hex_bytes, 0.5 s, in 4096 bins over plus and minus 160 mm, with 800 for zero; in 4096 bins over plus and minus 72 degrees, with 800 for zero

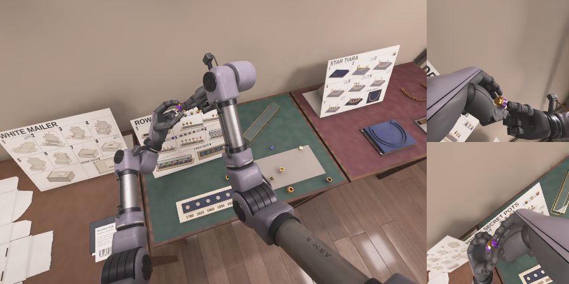R -91 499 426, -86 46 -21, 20 70 69, 13, tips 15 32 125, 22 62 126, 5 58 126, -12 42 57, -28 40 52. L -118 511 418, 86 -42 27, 36 13 -93, 29, tips 15 -25 124, 22 -69 125, 5 -69 126, -12 -42 58, -28 -39 52. Base. Head -17 60. Camera 877, 0 87 50, 100 0 0

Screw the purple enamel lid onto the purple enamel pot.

80280B8027F583C363FFF7FF8297F67F47E97F98007F17F78037F98048027F980D8117FE8018087E247CAF68008008007F581380C80080080080481A84480581382E800800800800800
